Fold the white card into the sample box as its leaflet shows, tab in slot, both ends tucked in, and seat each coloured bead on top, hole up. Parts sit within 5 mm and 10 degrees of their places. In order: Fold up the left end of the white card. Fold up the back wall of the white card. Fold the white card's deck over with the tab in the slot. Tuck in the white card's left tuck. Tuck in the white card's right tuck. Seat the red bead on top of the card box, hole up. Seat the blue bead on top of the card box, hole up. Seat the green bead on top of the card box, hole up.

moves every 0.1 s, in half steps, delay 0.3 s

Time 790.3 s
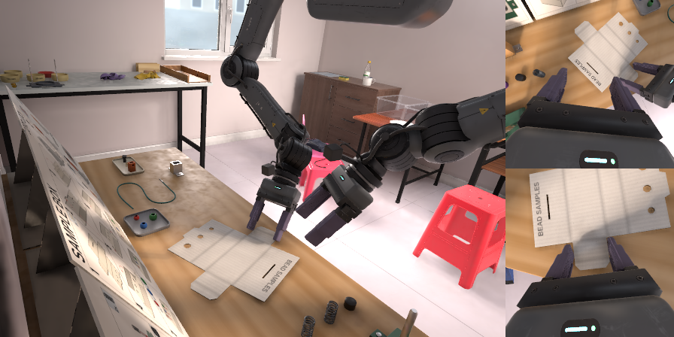C524 R519617413468579448415500552064e495535507 L537587380439579497494499600080e637491350

hold
L500500500
hold
R500500500500500500516
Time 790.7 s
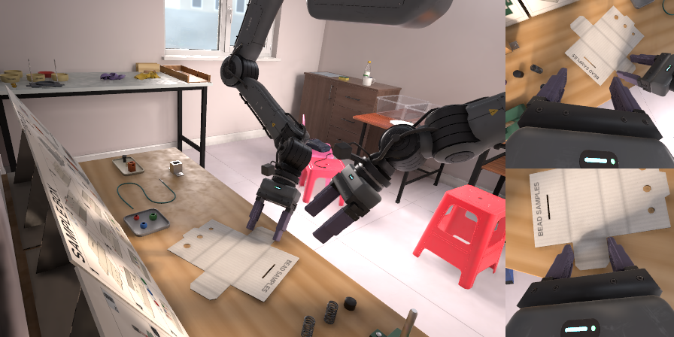C524 R518617413468579448415500552064e495535507 L540587382439579499497500600080e640490351

hold
hold
hold
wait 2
R500496500
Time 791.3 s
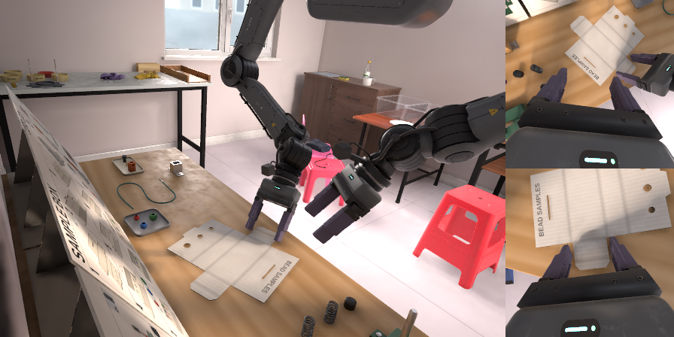C524 R518617413468579448415500552078e495535507 L540587382439579499497500600080e639490351

R500486500
R497472499
R493460499
R482452496499488498500 L493506508500492500500
R469444494501466493500 L484514520500478500500e474532507
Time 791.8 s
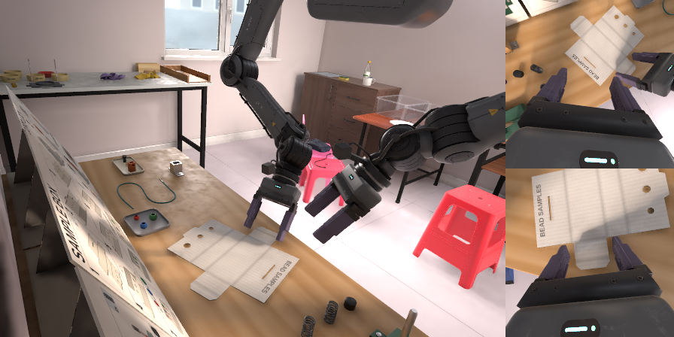C524 R519616413468579448415500552080e494535507 L540587382439579499497500600080e639490351

R455440493500452491500 L474522535501468502500e461550517
R451446493499448489500e412442548 L467526541501460502500
R453454494500446488500e406432520 L472528540500456500500
R443454495500440487500e404424500 L468534545498448501500
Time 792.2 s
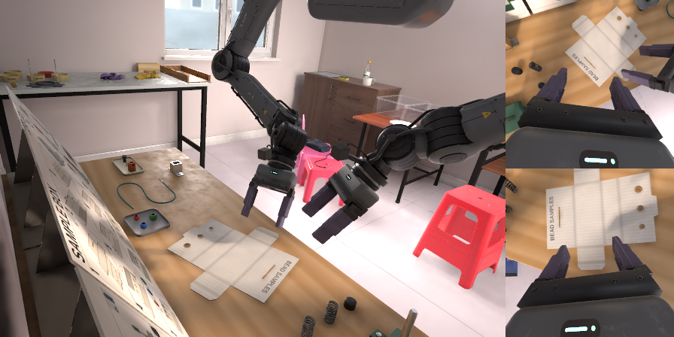C524 R515605411477580444409502541080e484531513 L539589384439579494490500599080e637494351

R429454495501434486500 L459540554498440501500
R423456501505432484500 L459546563499436498500
R420458500504430482500 L464550563499434498500
R423462501503434485500 L465550558500446500500
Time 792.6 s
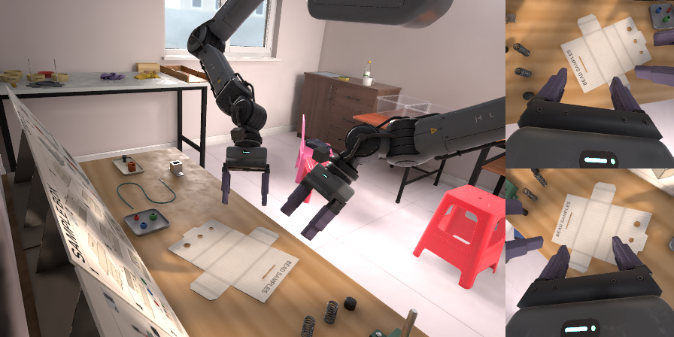C524 R504594409507579440400509501080e464516519 L532595393444579474457499590080e625510360

R428466503501440486500 L466550555500462500500
R443472499502450487500 L476550540500478500500
R453476498501460490500 L485546527500492500500
R473486497501476493500 L494534510
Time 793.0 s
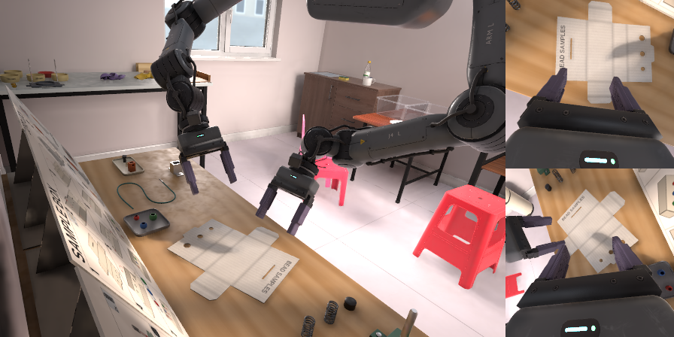C524 R486585410543578455414520452080e451502510 L523606407462579452421499562080e601528382

R490496499 L499520503
L501512502
L501508502
hold
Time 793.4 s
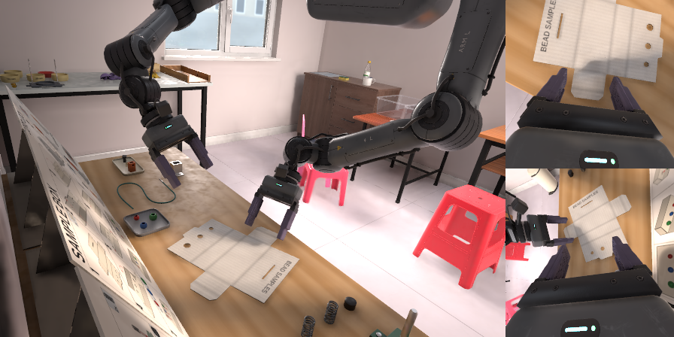C524 R476580410560574470434526429080e448495496 L519616413467579448415500553080e596533395

L498504501500500500500
hold
hold
R498500501500498500465 L500502500501500502476
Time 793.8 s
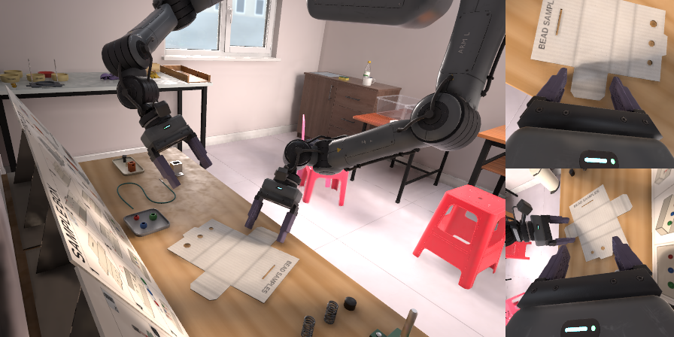C524 R476580410561574471434526429080e448495496 L519617413467579448416500554080e596534396

hold
hold
R501500502
hold
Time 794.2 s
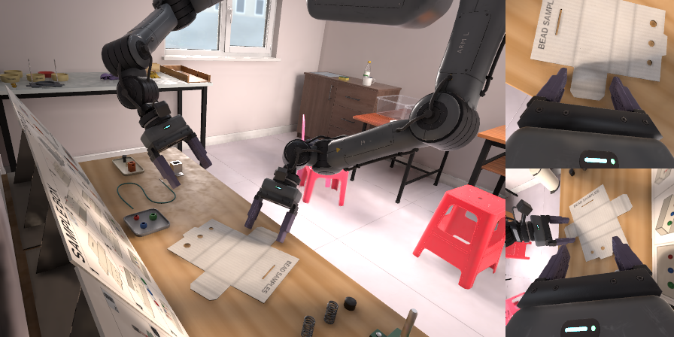C524 R476580410561574471435526429080e448495495 L519617413467579448415500553080e596534397

hold
hold
R499498498503502496500 L499494498
R499498498505504493500 L499482498500500500504
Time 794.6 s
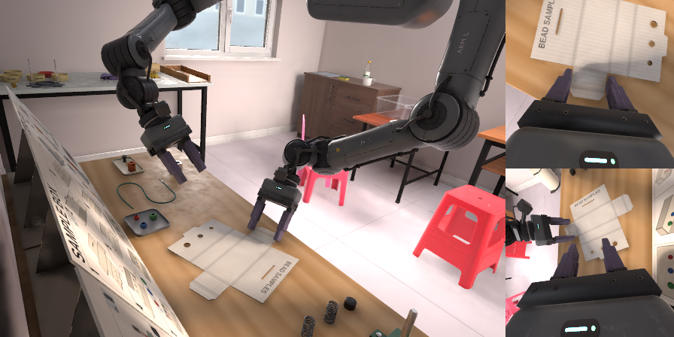C524 R476580410561574471435526429045e448495495 L519617413467579448415500553064e596534397

R498496496508504489500 L499472498
R499496498508504486500 L500468500
R501496497507504485500 L500464500
R500496496508504482500 L500462500500502500500
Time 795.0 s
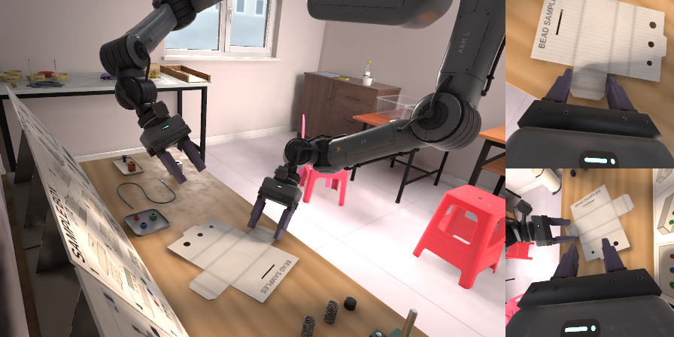C524 R476580410563573472435529430045e448495494 L519616413467579448415500553064e596533395

R497494495512506480500 L504458495500508500500
R497494495514506479500 L513454491498516501500
R502494495513506477500e510490451 L523450480497532499500
R502492495514508476500 L532450471497548499500
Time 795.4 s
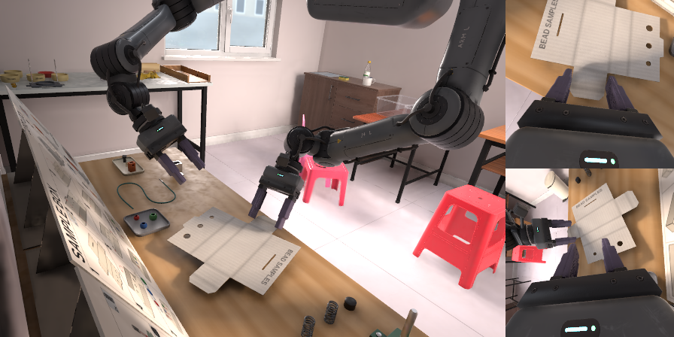C524 R476579409570566474437541434045e449496489 L519608413466579448416499554064e592530390

R499492494514508476500e516488441 L534450466497556499500
R501492493513506474500e523486437 L531448465496558500500
R499492494514506476500e525490441 L525446466496558502500
R499490494514508476500 L521446468498558501500
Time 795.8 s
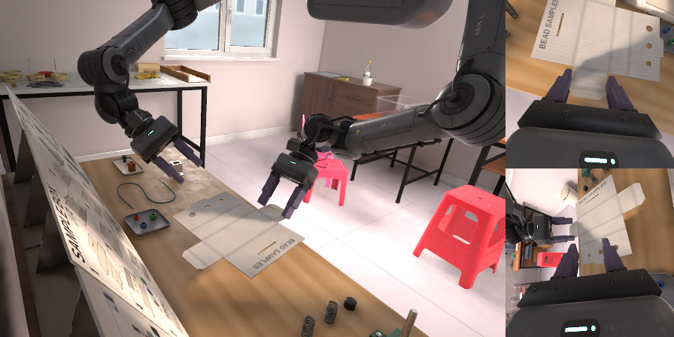C524 R475577408580556476442559443045e452494478 L524597409455578457431501573064e597522374

R503490496513508474500 L519448472498558501500
R506490499513508474500 L517452477498560501500
R510492501514506476500 L515458482500560500500
R512494505514506476500 L514464488499558498500
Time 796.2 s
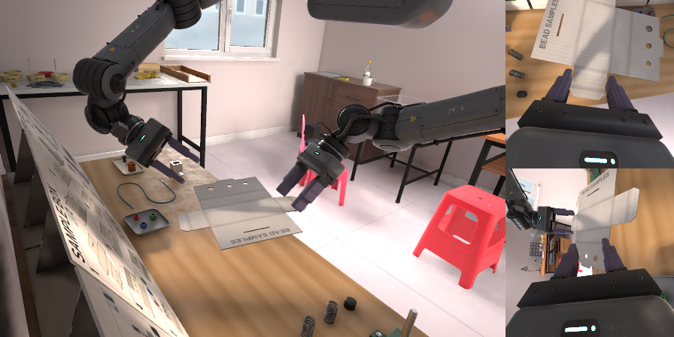C524 R475575407588542477452574454045e457492466 L530585401441577478469504595064e618507356

R510494506513508474500 L511472494497558499500e513434474
R509496504513508474500 L506478499497558499500
R508496502514508476500e513522507 L501484502499556498500
R510496501513506477500e505520513 L497490506499554498500
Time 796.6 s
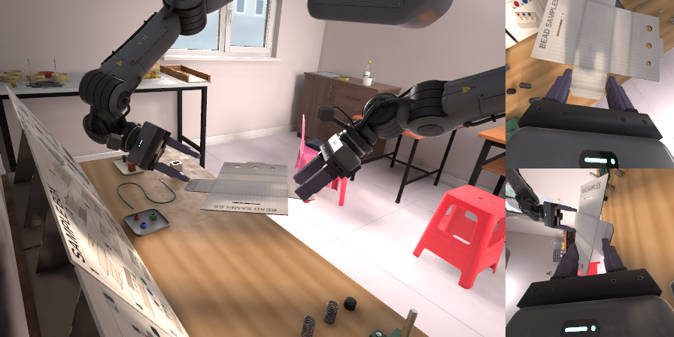C524 R477573407593528476465587464045e462496462 L533575397436577504513505599064e631488347

R506496503511506478500e503518514 L491494509498552501500
R505498504510508481500 L491496509497546499500
R504498503509506484500e504514511 L491498509497538499500
R505498502510504485500 L490498510498534501500
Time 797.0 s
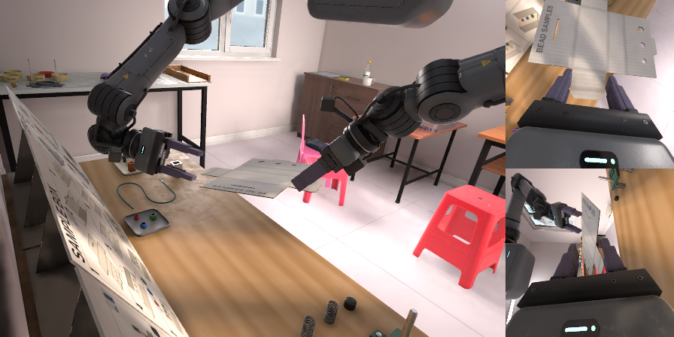C524 R479572408596512473481595476045e464500463 L534571398444577529553507585064e629478343

R504498503508504486500 L491498512500530500500
R505498502505504488500e501510511 L490498510499526498500
R516500509503504494500 L494500506497516499500
R529504520e468490538 L496500502500506500500
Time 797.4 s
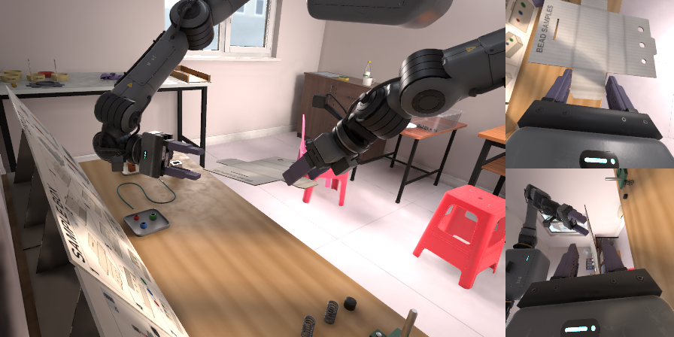C524 R480572408595502470493598484045e465504466 L532570400455578544577509564064e620475341

R538504525500500500500 L501500502
R536502524
R526502518
R516502512
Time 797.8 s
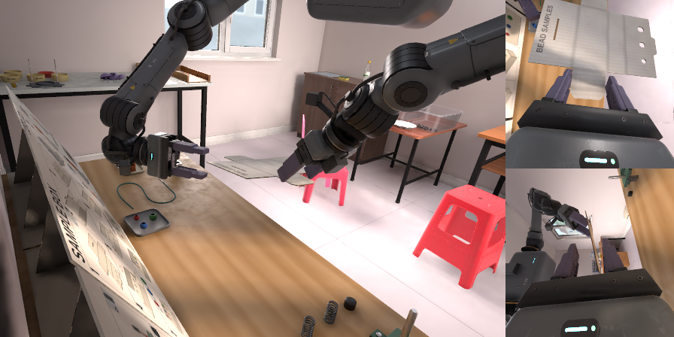C524 R484572411594498467498599487045e462504471 L531570401461578549584509553064e615474340

R508502507
hold
hold
R498508488494494497500
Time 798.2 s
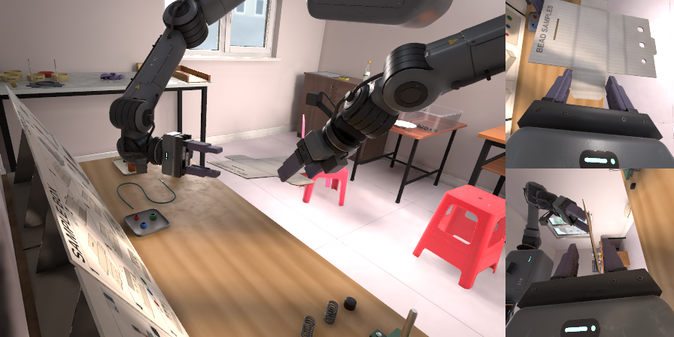C524 R490572415594498467498599487045e459504477 L531570402461578549584508553064e615474340

R496512480487488493500
R499504482
R500500496496498497500
hold
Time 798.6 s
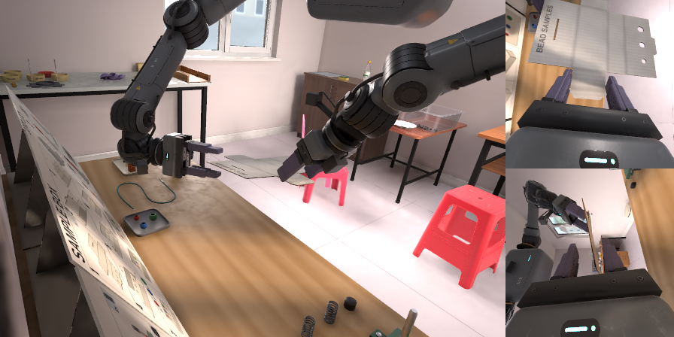C524 R490573414595496469499599485045e461505474 L530570402461578549584508553064e615474340

R500502500500500500500
hold
R500500500500500500460
R498500501500500500460
